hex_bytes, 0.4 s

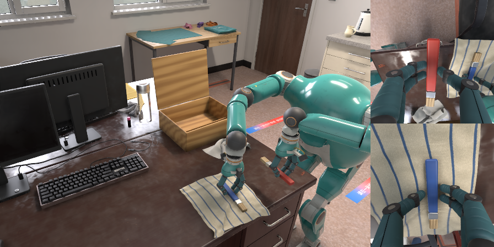R 183 790 825, -1 100 0, 90 0 43, 28, tips 0 -23 145, 12 23 146, -12 22 146. L 365 691 816, -1 100 0, -90 -1 -43, 19, tips 0 18 145, 12 -18 146, -12 -18 146. Base. Camera 810, 0 51 86, 100 -1 0

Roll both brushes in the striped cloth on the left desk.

7FE80278F800800800BEE8007E38018008008008008128017FF831811800800800F7C800800800800800800800800800800800800
